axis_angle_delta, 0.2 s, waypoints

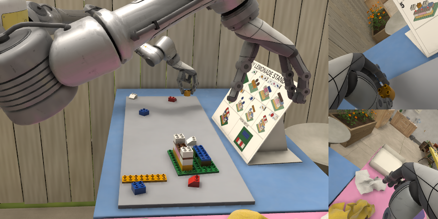R 689 -399 352, 0 0 -100, 100 0 0, 104, tips 9 -10 133, 25 112 135, 7 113 135, -11 113 131. L 686 498 89, 0 1 -100, -98 -19 -1, 23, tips 16 -32 134, 25 -72 135, 6 -71 134, -11 -44 62. Base. Camera 447 -998 538, 8 94 -34, 100 -8 2

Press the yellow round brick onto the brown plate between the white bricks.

right position: 0.0 0.0 0.0
left position: -1.0 -6.3 1.5; rotation: -0.41 0.23 -0.89 0.9; gripper: 0.8; thumb: 0.4 -3.3 -1.3; index: -0.2 1.8 -0.5; middle: 0.0 1.5 -0.6; ring: 0.0 0.0 -0.1
base: 0.0 0.0 0.0
